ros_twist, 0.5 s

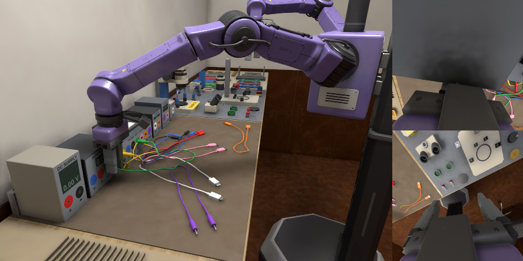R 447 -142 260, 0 0 -100, 0 -100 0, 94. L 503 655 49, 3 1 -100, 31 -95 0, 18. Base. Camera -35 1086 412, 50 -78 -37, -84 -54 0

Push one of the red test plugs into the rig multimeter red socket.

right_twist: {linear: {x: 0.000, y: 0.000, z: 0.000}, angular: {x: 0.00, y: 0.00, z: 0.00}}
right_gripper: {position: 0.094}
left_twist: {linear: {x: -0.034, y: -0.071, z: 0.067}, angular: {x: -0.01, y: 0.01, z: -0.32}}
left_gripper: {position: 0.018}
cmd_vel: {linear: {x: 0.000, y: 0.000}, angular: {z: 0.000}}
